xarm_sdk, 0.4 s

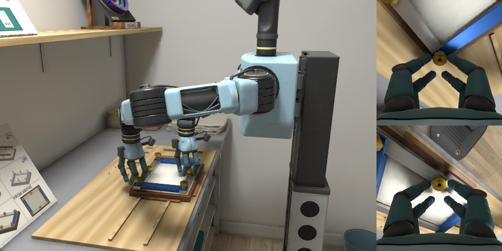R 305 5 888, -1 0 -100, -58 82 0, 29, tips 18 -22 131, 19 23 131, -19 17 130, -19 -17 130. L 462 123 893, -1 0 -100, -80 61 0, 29, tips 19 23 131, 19 -22 131, -19 -14 128, -19 12 128. Base. Camera 56 1143 1403, 20 -94 -29, -98 -21 0
right.set_servo_cartesian([305.5, 5.0, 887.7, 179.8, -0.2, -144.7])
right.set_gripper_position(222)
right.move_thumb(17.9, -22.4, 131.3)
right.move_index(18.6, 23.1, 131.3)
right.move_middle(-18.6, 17.4, 129.8)
right.move_ring(-18.6, -16.9, 129.7)
left.set_servo_cartesian([462.4, 122.8, 892.8, 179.9, -0.5, -127.2])
left.set_gripper_position(220)
left.move_thumb(18.7, 22.9, 131.1)
left.move_index(18.6, -22.2, 131.1)
left.move_middle(-18.6, -13.9, 128.4)
left.move_ring(-18.6, 12.4, 128.1)
base.move(0.0, 0.0, 0.0)

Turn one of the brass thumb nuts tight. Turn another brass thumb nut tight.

right.set_servo_cartesian([291.2, 12.8, 887.9, 179.5, 0.1, -92.4])
right.set_gripper_position(241)
right.move_thumb(18.9, -23.9, 131.3)
right.move_index(18.6, 24.1, 131.3)
right.move_middle(-18.6, 23.4, 131.0)
right.move_ring(-18.6, -22.6, 130.6)
left.set_servo_cartesian([446.4, 126.2, 893.4, 179.8, -0.1, -75.0])
left.set_gripper_position(232)
left.move_thumb(18.7, 23.3, 131.1)
left.move_index(18.6, -23.3, 131.1)
left.move_middle(-18.6, -22.3, 130.4)
left.move_ring(-18.6, 22.7, 130.6)
base.move(0.0, -0.1, 0.0)
